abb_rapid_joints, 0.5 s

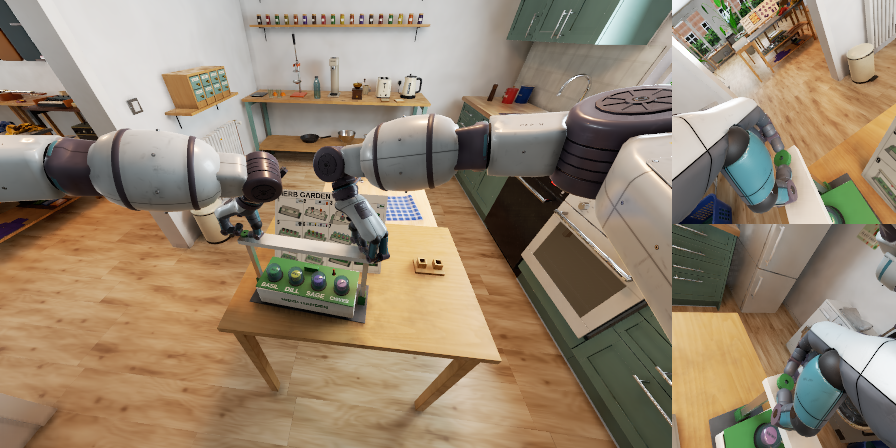R joints 114 18 -109 94 118 -105 -147, 578 -21 257, -1 -1 -100, -76 -65 1, 10, tips 24 36 133, 26 79 135, 9 54 92. L joints 117 55 -112 118 69 -107 146, 601 335 256, 0 1 -100, -11 -99 -1, 10, tips 24 -36 133, 26 -79 135, 9 -54 92. Torso joints 529. Base. Camera 161 10 714, 75 9 -65, 12 -99 0
T_ROB_R: MoveAbsJ [114.3,17.6,-109.2,93.5,117.7,-105.0,-147.4], vmax, fine, tool0;
T_ROB_R: g_MoveTo 10.2;
T_ROB_R: Set_thumb [24.2,36.2,133.3];
T_ROB_R: Set_index [26.0,79.4,135.5];
T_ROB_R: Set_middle [8.9,54.1,92.3];
T_ROB_L: MoveAbsJ [117.0,54.5,-112.3,118.0,69.2,-106.7,145.7], vmax, fine, tool0;
T_ROB_L: g_MoveTo 10.4;
T_ROB_L: Set_thumb [24.5,-35.8,133.3];
T_ROB_L: Set_index [26.4,-78.9,135.2];
T_ROB_L: Set_middle [8.9,-54.2,92.2];
Set_torso [528.9];
Set_base [0.0,0.0,0.0];

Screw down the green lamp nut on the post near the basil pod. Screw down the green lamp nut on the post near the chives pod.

T_ROB_R: MoveAbsJ [113.5,19.7,-108.5,91.6,123.6,-100.2,-134.0], vmax, fine, tool0;
T_ROB_R: g_MoveTo 0.0;
T_ROB_R: Set_thumb [25.2,43.9,130.3];
T_ROB_R: Set_index [27.3,71.0,132.4];
T_ROB_R: Set_middle [8.9,53.9,86.3];
T_ROB_L: MoveAbsJ [118.8,58.3,-114.5,122.6,60.7,-99.8,130.1], vmax, fine, tool0;
T_ROB_L: g_MoveTo 0.0;
T_ROB_L: Set_thumb [25.4,-41.9,130.2];
T_ROB_L: Set_index [27.3,-72.2,132.2];
T_ROB_L: Set_middle [8.9,-53.2,88.2];
Set_base [-0.1,0.0,0.0];
